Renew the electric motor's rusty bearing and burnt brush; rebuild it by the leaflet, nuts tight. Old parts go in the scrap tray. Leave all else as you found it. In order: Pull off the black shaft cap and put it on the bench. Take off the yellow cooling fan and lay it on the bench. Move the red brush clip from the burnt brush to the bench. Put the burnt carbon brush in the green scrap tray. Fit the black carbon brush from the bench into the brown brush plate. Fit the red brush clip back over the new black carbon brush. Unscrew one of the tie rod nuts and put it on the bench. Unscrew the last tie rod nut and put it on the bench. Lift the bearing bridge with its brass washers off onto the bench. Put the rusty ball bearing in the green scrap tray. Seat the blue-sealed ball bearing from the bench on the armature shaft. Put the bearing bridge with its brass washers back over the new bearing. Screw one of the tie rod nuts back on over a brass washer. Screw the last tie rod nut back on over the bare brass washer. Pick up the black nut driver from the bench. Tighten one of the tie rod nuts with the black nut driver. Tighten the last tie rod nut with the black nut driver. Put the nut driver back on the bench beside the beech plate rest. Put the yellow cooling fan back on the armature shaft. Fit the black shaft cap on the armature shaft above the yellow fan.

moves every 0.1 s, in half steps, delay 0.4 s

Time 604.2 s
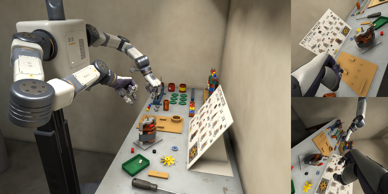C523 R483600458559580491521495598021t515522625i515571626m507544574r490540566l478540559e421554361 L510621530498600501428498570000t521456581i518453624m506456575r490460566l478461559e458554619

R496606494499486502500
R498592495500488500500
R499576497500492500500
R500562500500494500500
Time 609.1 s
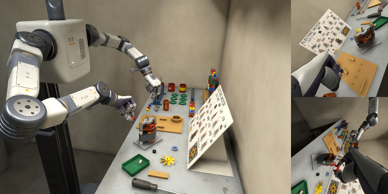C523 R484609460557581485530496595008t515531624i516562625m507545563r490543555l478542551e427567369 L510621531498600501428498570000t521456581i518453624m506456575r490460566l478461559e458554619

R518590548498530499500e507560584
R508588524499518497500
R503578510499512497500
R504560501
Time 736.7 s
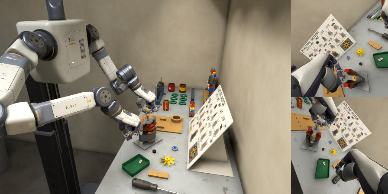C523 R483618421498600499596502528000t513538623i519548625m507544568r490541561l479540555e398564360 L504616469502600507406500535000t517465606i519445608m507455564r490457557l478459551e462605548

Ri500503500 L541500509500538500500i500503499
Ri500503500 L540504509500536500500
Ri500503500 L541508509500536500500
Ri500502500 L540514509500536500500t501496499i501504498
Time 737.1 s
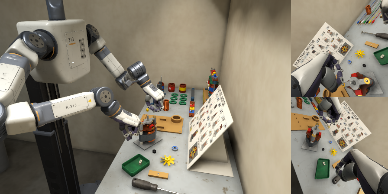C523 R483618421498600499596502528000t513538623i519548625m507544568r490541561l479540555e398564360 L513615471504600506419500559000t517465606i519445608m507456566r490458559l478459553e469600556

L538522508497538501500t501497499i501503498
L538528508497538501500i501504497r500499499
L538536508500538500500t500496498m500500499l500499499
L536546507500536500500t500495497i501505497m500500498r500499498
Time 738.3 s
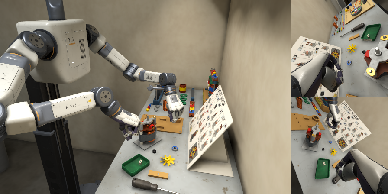C523 R483618421498600499596502528000t513538623i519548625m507544568r490541561l479540555e398564360 L535637476507600502484499599000t517464606i519445608m507455563r490457556l478458551e479591560

L500556500499512497500i501505497
L500546500500508500500t501497498i501503498
L500532500t501497499m500501502r500501501l501501501
L502520501m500501503r500501502l501501502
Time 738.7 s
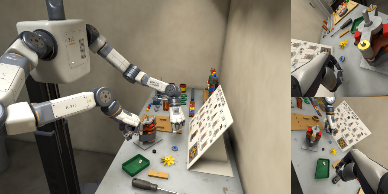C523 R483618421498600499596502528000t513538623i519548625m507544568r490541561l479540555e398564360 L537653476506600500502500600000t517464606i519445608m507455563r489457556l478458551e479592553

L500512500i500503498
L500506500m500500502r500501502
hold
Ri500503500
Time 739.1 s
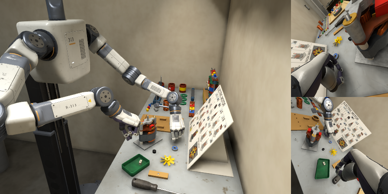C523 R483618421498600499596502528000t513538623i519548625m507544568r490541561l479540555e398564360 L537662476507600500507500600000t518464606i519445608m507455564r490457557l478459552e478593549

Ri500503500
Ri500503500
Ri500502500
Rt501501500i500505501
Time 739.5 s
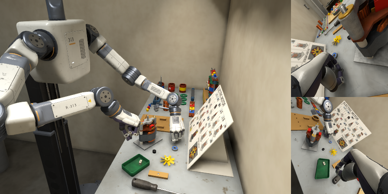C523 R483618421498600499596502528000t513538623i519548625m507544568r490541561l479540555e398564360 L537663476507600500507500600000t518464607i519445608m507456566r490459559l478459553e478593549

Rt501492501i500517504m499499511
Rt499471504i501539504m498507534r500500502l500500501
Rt500458502i504548500m499542553l500500502
Rt501457498i505540496m500556544r500501503l500499504
Rt502472495m500548521r500500502l500499504
Ri502514496m502524503r500500502l500500502
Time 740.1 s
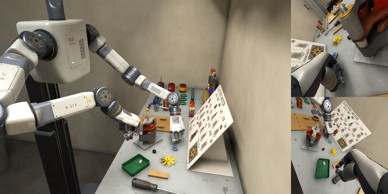C523 R483618421498600499596502528010t513529625i519565629m506542582r490541561l479540555e398564360 L537663476507600500507500600000t518464607i519445608m507456566r490459559l478459553e478593549

Rt501496499i501506498m501513500r500500502l500500501
Ri500502499r500500502
R500492500t501512502i500489502m501489500r500499502 Lt500499499i500498500m500500502r500500502l500500502
R501480503500498500500i500488502m500489500r500499501 Lt499502501i499496501m500499503r500501504l500501504
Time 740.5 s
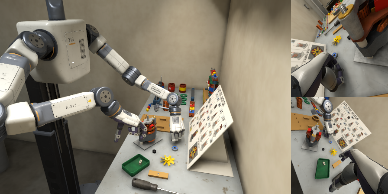C523 R483618421498600499596502528096t514487623i524605625m505598626r490541564l478539559e398564360 L537663476507600500507500600000t518464607i519445608m507456566r490459559l478459553e478593549

R506474513500490500500t500513501i500486501m500490499 Lt499510501i498488501m499499504r500501505
R513478533500476500500t500511500i500490500m500489500 Lt499508501m499499503r500502503l501501503
R519486552502462501500t500512500i500490500m500489500 Li499493500r500500502l501501502
R522494560503450499500t500502500i500501500m500499500 Lt500502500m500500502r500500502l500500502
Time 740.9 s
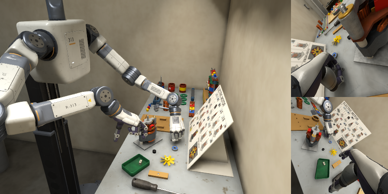C523 R483616421498600499596502528086t515495624i524598626m506594626r490540566l478539559e399564359 L537663476507600500507500600000t518462605i519445607m507456568r490459561l478460555e478593549

R522496560503440499500t500507500i499497500m500498499r500500499l501500499 L500494500
R522498560503434499500t500504500i500497500m500498500r499500500l501500500 L500480500l500500501
R521498557503432499500t500504500i500497500m500496500r499500500 L497460507500498500500m500500501
R519500556503432499500i500497500r500500501l500500501 L491444518500492500500
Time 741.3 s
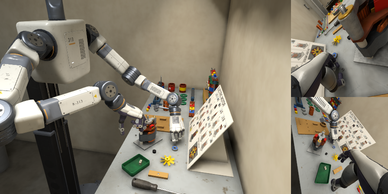C523 R486613430498600500586502550064t515507624i524587626m506585626r490540566l478539559e406566361 L537663476507600500507500600010t517470606i518435608m506455571r490460565l479461559e478593549

R520500555503430499500t500503500i500499500m500498500r501500500 L479432539499484502500m500501501
R520502555502430501500t500508499i500497499m500496499r500500498l500501498 L468426563499476502500
R518500554502430501500t500502500i500500499m500499500r500500499l500501500 L460424583499466504500m500501501
R518500554502430501500t500498500i500499500m500501500 L452428597499454504500m500500501
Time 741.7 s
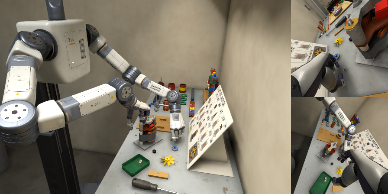C523 R491613442499600500554500584058t515511625i524585626m506583625r490540566l479539559e419568366 L537656477507600500504500600011t517471606i517435608m506455572r490460566l478461559e478592554

R519500552503430499500r500500501l500500501 L448428604498446506500m500500501
R520504555504432500500t500497500 L445430605498444506500m500500501
R520506555504434501500 L448432604498444506500
R522508555502436501500 L450438599498448506500
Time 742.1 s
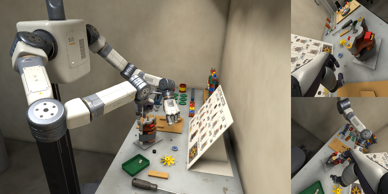C523 R495613453498600501508499600053t515514624i524583625m506581625r490540565l478540559e435571376 L529641493506600501481500598010t517471606i517435608m506456573r490460566l478461560e470593577

R520512555500442500500 L456444588499456504500
R519518552502450501500 L460450577499466504500
R515526544502460501500 L467460564499474504500
R512536535500468500500 L473468554499482504500
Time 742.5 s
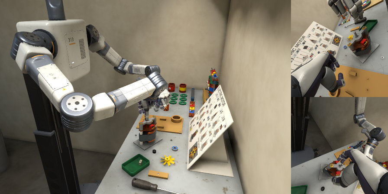C523 R499614464496600502462496592056t515512624i524582626m506582625r490540566l478540559e450571391 L518627514502600501445501584010t517471606i517435608m506456574r490460566l478461559e456587600

R509538523501478498500 L481480538501488503500
R505534510e507502520 L491498518
R500524500500498500500 L498508506
L498508499500500500500
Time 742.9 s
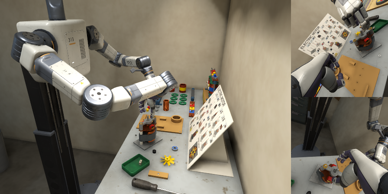C523 R502619473495600502435495576056t515511624i524582626m506582625r490540566l478540559e460571406 L511618528500600500430501571010t517471606i517435608m506456574r490460566l478461559e447577613

hold
hold
hold
R500508500
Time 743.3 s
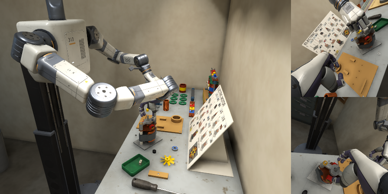C523 R502624474495600502432495573056t515511624i524582626m506582625r490540566l478540559e461572409 L510618531500600500428500569010t517471606i517435608m506456574r490460566l478461560e445575615

R500516500
R500522500
R500522500
R500518500
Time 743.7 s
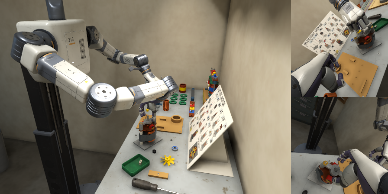C523 R502625475495600502432495573056t515511624i524582626m506582625r490540566l478540559e461572409 L509618531500600500428500569010t517471606i517435608m506456574r490460566l478461559e445575615

R500514500
hold
hold
hold
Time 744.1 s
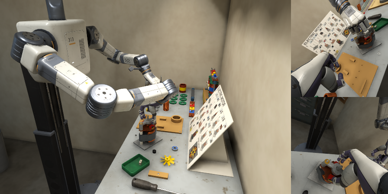C523 R502629475495600502432495573056t515511624i524582626m506582625r490540566l478540559e460574410 L510618531500600500428500569010t517471606i517435608m506456574r490460566l478461559e445575615

Rt500505500i500495500m500495500
hold
Rt500505500i500495500m500495500
Rt500504500i500495500m500495500
Rt500504500i500494500m500495500
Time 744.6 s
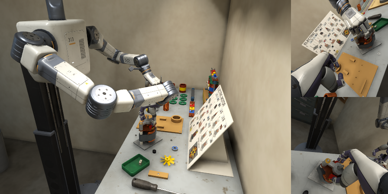C523 R502630475495600502432495573054t515512624i524581626m506581625r490540566l478540559e460574411 L510618531500600500428500569010t517471606i517435608m506456574r490460566l478461559e445575615

Rt500504500i500494500m500495500
Rt500504500i500494500m500495500
Rt500504500i500497500m500495500
Rt500501500m500499500
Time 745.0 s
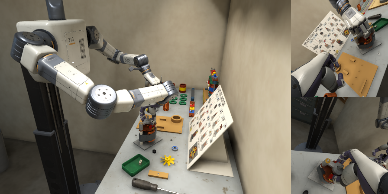C523 R502630475495600502432495573041t515518624i524574626m506574625r490540566l478540559e460574411 L510618531500600500428500569010t517471606i517435608m506456574r490460566l478461560e445575615

Rt501509499i499495499m500497499r500500499l501500499
Rt501518496i499491498m500493497r500500497l501500497
Rt502523494i499489497m500490496
Rt502521495i499489497r500500497
Rt502522495i498487497m499489497r500500497l501500498
Rt502515497i499490498m499492498l501500498
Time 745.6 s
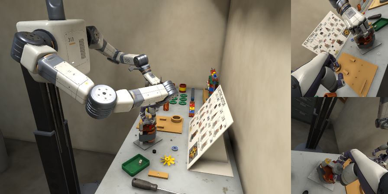C523 R502630475495600502432495573035t515521625i524571626m506571625r490540565l479540558e460574411 L510618531500600500428500569010t517471606i517435608m506456574r490460566l478461559e445575615

Rr500500497l500500498
Ri499490498r500500497l500500498
R500498500l500500498
hold
R500496500501500503500r500501498l500501498
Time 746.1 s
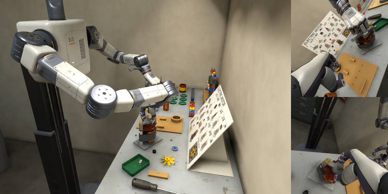C523 R502630475495600502432495573034t515521624i524570626m506570625r490540561l479540555e460574411 L510618531500600500428500569010t517471606i517435608m506456574r490460566l478461560e445575615

R500494500499500502500
R500494500496500499500
R500496500497500497500r499501499l500501499
R498496499501500496500
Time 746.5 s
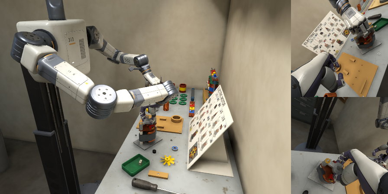C523 R502629475495600502432495573034t515521624i524570626m506570625r490540558l479540553e460574411 L510618531500600500428500569010t517471606i517435608m506456574r490460566l478461559e445575615

R498496499
R500496500502500501500m501493498r500502499
hold
hold
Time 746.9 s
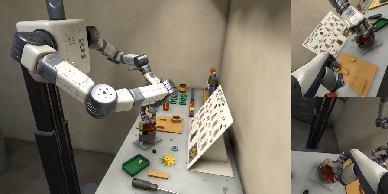C523 R502628475496600501432497573034t515521624i524570626m506570625r490541556l478541551e460573410 L510618531500600500428500569010t517471606i517435608m506456574r490460566l478461559e445575615

R500498500
hold
hold
R500498500
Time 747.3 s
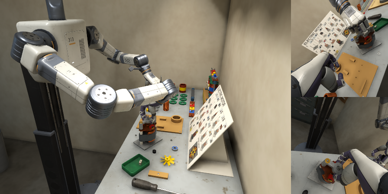C523 R502628475496600502432496573034t515521624i524570626m507570625r490543556l478542551e460573410 L510618531500600500428500569010t517471606i517435608m506456574r490460566l478461559e445575615

R500496500
R500492500
R500488500
R500486500
R500482500
R500480500t502518495i498489497m499492497
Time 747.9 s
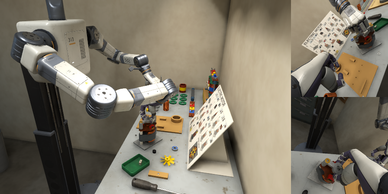C523 R502627475496600502432496573034t515521624i524570626m507570625r490543556l478542551e460573410 L510618531500600500428500569010t517471606i517435608m506456574r490460566l478461559e445575615

R500480500t502521495i498488497m499491497
R500480500t502523494i498487496m499490496
R502480501i498487497m500490497
R502480501
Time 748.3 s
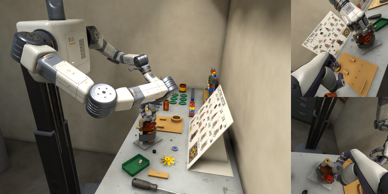C523 R502624475496600502432496573034t515521624i524570626m507570625r490543556l478542551e461572409 L510618531500600500428500569010t517471606i517435608m506456574r490460566l478461560e445575615

R500482500
R500484500
R500486500
R500490500
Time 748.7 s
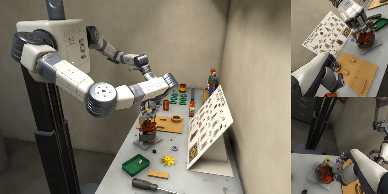C523 R502620475496600502432496573034t515521624i524570626m506569625r490543556l478542551e461571409 L510618531500600500428500569010t517471606i517435608m506456574r490460566l478461559e445575615

hold
hold
hold
R500488500
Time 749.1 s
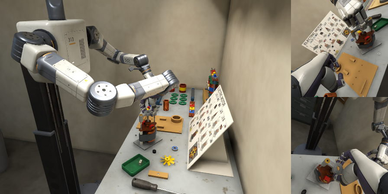C523 R502617475496600502432496573034t515521624i524570626m506569625r490543556l478542551e462570408 L510618531500600500428500569010t517471606i517435608m506456574r490460566l478461559e445575615

R500476500
R497460497
R493450491499500502500e505478482
R482440480499498502500e498474467
R468440466
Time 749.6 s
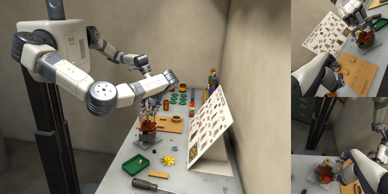C523 R502616475496600502432496573034t515521624i524570626m506569625r490543556l478542551e462569408 L510618531500600500428500569010t517471606i517435608m506456574r490460566l478461559e445575615

R450452451501496503500
R438472438501494503500
R433500434501492503500
R438526438499492502500 L500500500
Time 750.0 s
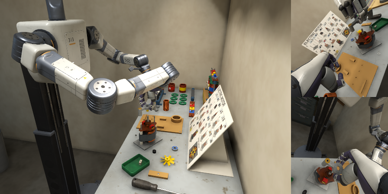C523 R500605472495600502431496573034t515521624i524570626m506569625r490543556l478542551e461565402 L510618531500600500428500569010t517471606i517435608m506456574r490460566l478461559e445575615

R448556450499494502500
R461576462499496502500
R472592472499496504500e463528484
R479594481501496503500e474526495
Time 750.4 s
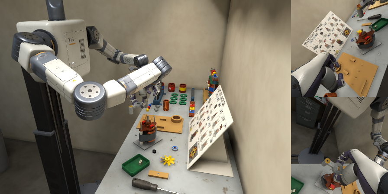C523 R488602460495600502428495570034t515521624i524570626m506569625r490543556l478542551e452567389 L510618531500600500428500569010t517471606i517435608m506456574r490460566l478461559e445575615

R486596486499496502500
R489598489500496500500
R491590495500496500500
R493584497
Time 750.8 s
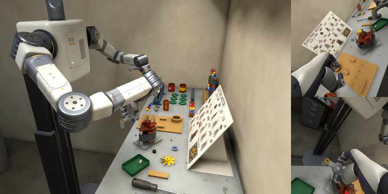C523 R480617452493600501426494567034t515521624i524570626m506569625r490543556l478542551e444572385 L510618531500600500428500569010t517471606i517435608m506456574r490460566l478461559e445575615

R494574498
R496564499500498500500
R498552499
R500544500
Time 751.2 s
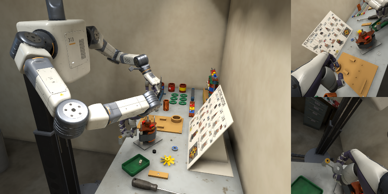C523 R478637450492600501425493565034t515521624i524570626m506569625r490543556l478542551e441579387 L510618531500600500428500569010t517471606i517435608m506456574r490460566l478461559e445575615

R500532500
R500520500
R500510500
R500506500
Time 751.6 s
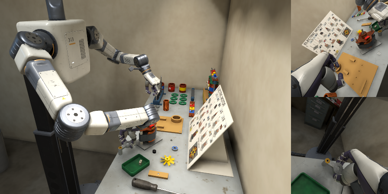C523 R477650450492600501424493565034t515521624i524570626m506569625r490543556l478542551e440583391 L510618531500600500428500569010t517471606i517435608m506456574r490460566l478461559e445575615

hold
hold
hold
hold
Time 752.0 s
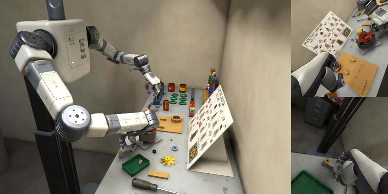C523 R477653450492600501424493565034t515521624i524570626m506569625r490543556l478542551e440584392 L510618531500600500428500569010t517471606i517435608m506456574r490460566l478461559e445575615

R500500500
R500502500
R500504500
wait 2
Rt502517497i498490498m500493498
Rt501506499i499497499m500497499
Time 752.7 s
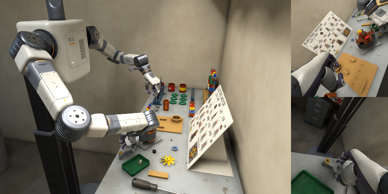C523 R477654450492600501424493565034t515521624i524570626m506569625r490543556l478542551e440585392 L510618531500600500428500569010t517471606i517435608m506456574r490460566l478461559e445575615

Rt500499500i500501500m500501500
Rt500497500i500503500m500503500
Rt500495500i500505500m500505500
Rt500491500i500511500m500511500r500498504l500499504
Rt500495500i500508500m500509500r500499504l500499503
Rm500505500r500498507l501498506
Rt500501500i500500499l500500503
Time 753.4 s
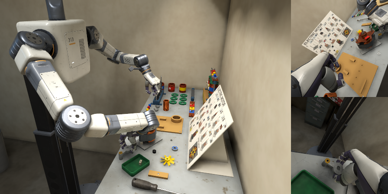C523 R477654450492600501424493565039t515518624i524573626m506572625r490543556l478542551e440585392 L510618531500600500428500569010t517471606i517435608m506456574r490460566l478461560e445575615

Rm500499500r500500504l500500503
R500498500r500500502l500500502
R500486500r500500502
R501472498t500501500r500499502l501499502
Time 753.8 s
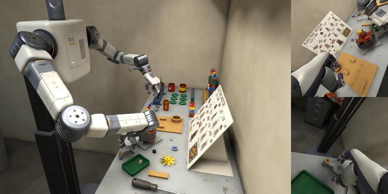C523 R477654450492600501424493565054t515513624i524581626m506581625r490541561l478540556e440585392 L510618531500600500428500569010t517471606i517435608m506456574r490460566l478461559e445575615

R502452501t500507499i500497500m500497499r500500501l501499501e505480482
R503438503t500501500i500500501m500499500r500500501e507474481
R509418510500502500500t500508499i500495500m500496499r500500499l500500499e515470484
R519410518t500498500i500499500m500500501r500500501l500500501
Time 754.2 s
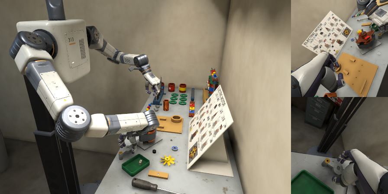C523 R477653450492600501424493565052t515513624i524580625m506580625r490541565l478540558e440584391 L510618531500600500428500569010t517471606i517435608m506456574r490460566l478461559e445575615

R537412533501502498500l500500501
R552424550501504498500r500500501
R562446562
R569468567499506497500
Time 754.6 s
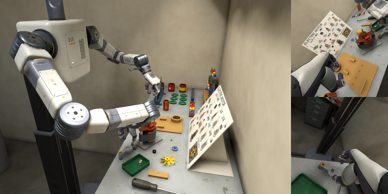C523 R479639451493600501425494565044t515519624i524577625m506577625r490540565l479539559e442578388 L510618531500600500428500569010t517471606i517435608m506456574r490460566l478461559e445575615

R565480565
R557486558501504498500
R544490547501502498500
R536494535
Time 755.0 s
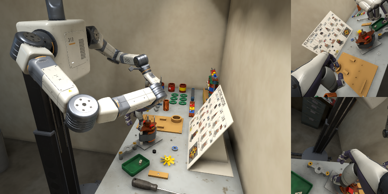C523 R489625462494600502426494567048t515515624i524578625m506579626r490540566l478539560e453574398 L510618531500600500428500569010t517471606i517435608m506456574r490460566l478461560e445575615

R524502522
R512512509
R502512501
hold
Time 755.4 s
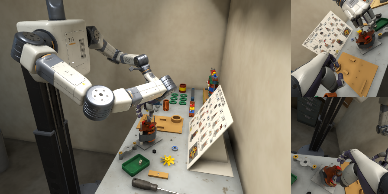C523 R500622473495600502428495569048t515515624i524578625m506579626r490540566l478539560e461572409 L510618531500600500428500569010t517471606i517435608m506456574r490460566l478461559e445575615

hold
hold
hold
R500508500
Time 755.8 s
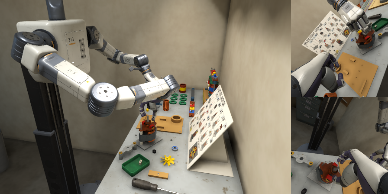C523 R502624475495600502428495569048t515515624i524578625m506579626r490540566l478539560e461572411 L510618531500600500428500569010t517471606i517435608m506456574r490460566l478461560e445575615

R500518500
R500526500e499504504
R500526500e499504504
R500522500e497504501
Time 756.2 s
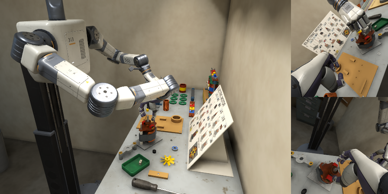C523 R502624475495600502428495569048t515515624i524578625m506579626r490540566l478539560e461573411 L510618531500600500428500569010t517471606i517435608m506456574r490460566l478461559e445575615

R500516500
R500508500
hold
hold
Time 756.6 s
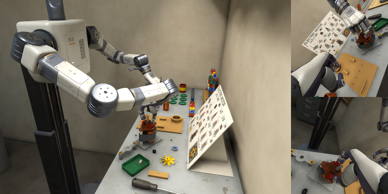C523 R502629475495600502428495569048t515515624i524578625m506579626r490540566l478539560e461574412 L510618531500600500428500569010t517471606i517435608m506456574r490460566l478461559e445575615

Rt500505500i500495500m500494499
hold
Rm500494499
Rt500504500i500496500m500495500
